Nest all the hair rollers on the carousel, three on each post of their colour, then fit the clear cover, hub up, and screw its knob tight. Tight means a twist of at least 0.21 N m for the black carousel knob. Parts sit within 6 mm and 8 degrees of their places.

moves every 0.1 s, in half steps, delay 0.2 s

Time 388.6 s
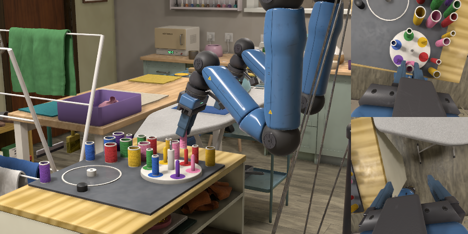C514 R543620758471594518551500586094e609602695 L505617654470594517550500586021e565602590

hold
hold
hold
L500520502
L500542502
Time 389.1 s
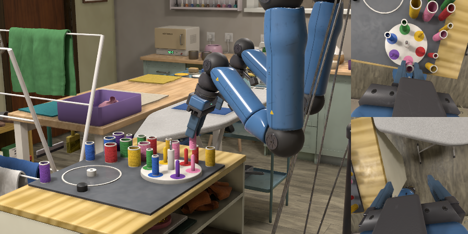C514 R543620758471594518551500586094e609602695 L510619655471594517550500586021e567602587

L500562500
L500572500
L500558500
L500534500500500502510
L500516500
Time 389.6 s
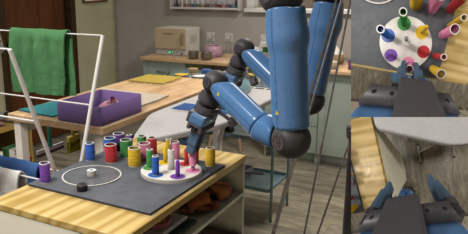C514 R543620758471594518551500586094e609602695 L510633656471594517550500586021e570601583

hold
hold
hold
hold
L500482500
L500466502
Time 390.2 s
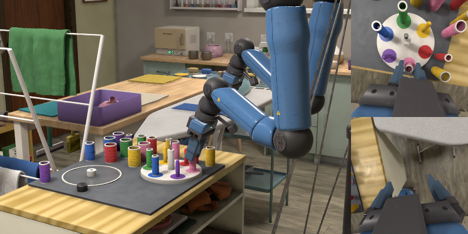C514 R543620758471594518551500586094e609602695 L510637656470594517550500586031e570601581

L493452509500504500500
L485446521500508498509
L467464546500514498500
L450488567500520500500
L445498577500522500500
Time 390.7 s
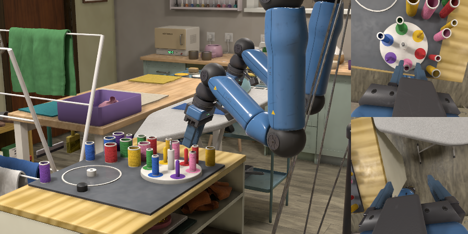C514 R543619757470594518551500586094e609602695 L507626659471594519554500584031e567602587

L450500583500520500500
L467500588500522500500
L486502589500522502500
L500514579502518502500
L508526565502514500500
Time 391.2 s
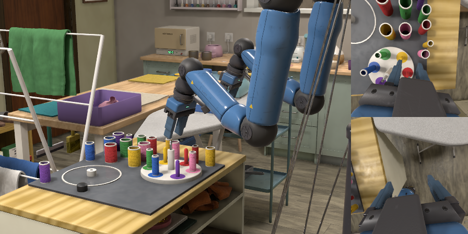C514 R543620758471594518551500586094e609602695 L495625682476594524570500571040e553601606

L509526545500510500500
L508520527
L504512512
hold
hold
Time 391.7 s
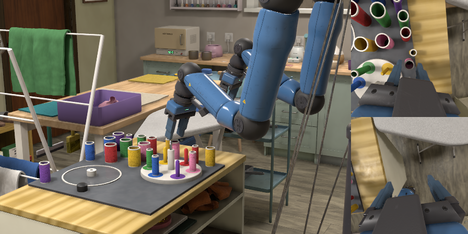C514 R543620758471594518551500586094e609602695 L497631696478594526577500564040e549599615

L502516498
L502534498
L502538500
L500530500500500500488
L500520498
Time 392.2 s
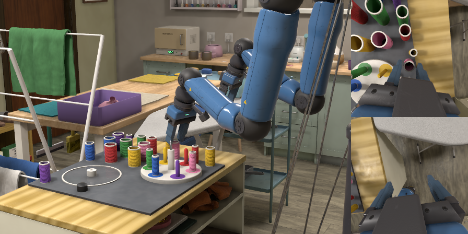C514 R543620758470594518551500586094e609602695 L497636696478594526577500564040e550599614

L500508498
L502502500
hold
hold
L500498500
L500484500
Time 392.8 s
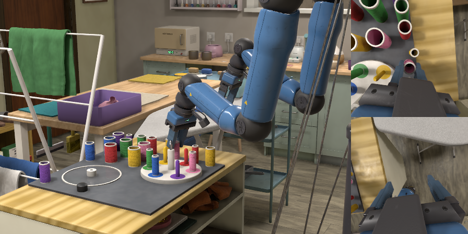C514 R543620758470594518551500586094e609602695 L497640696478594526577500564030e550599613

L500466498
L504446487502504500500
L510434474500510500500
L515432455500518500500
L519436440500526500500
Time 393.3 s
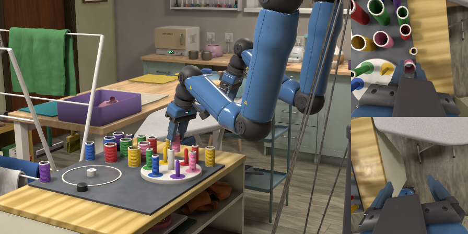C514 R543620758471594518551500586094e609602695 L497631694479594527578500562030e550599613

L525448427500528500500
L528460419500528500500
L529478414498528500500
L531492414498526500500
L530500418500524498500
